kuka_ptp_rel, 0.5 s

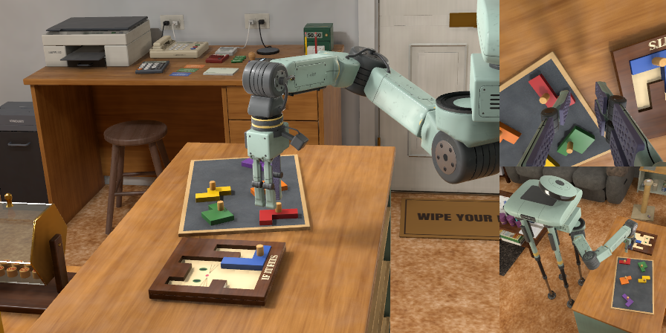R joints 55 103 -72 119 -69 99 -93, 617 51 94, 0 0 -100, 32 95 0, 34. Torso joints 619. Base. Camera 290 1565 757, 22 -91 -36, -98 -21 -6

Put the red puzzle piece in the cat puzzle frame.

PTP_REL {A1 10.20, A2 -2.30, A3 -1.12, A4 1.36, A5 -2.15, A6 -0.56, A7 -17.71}
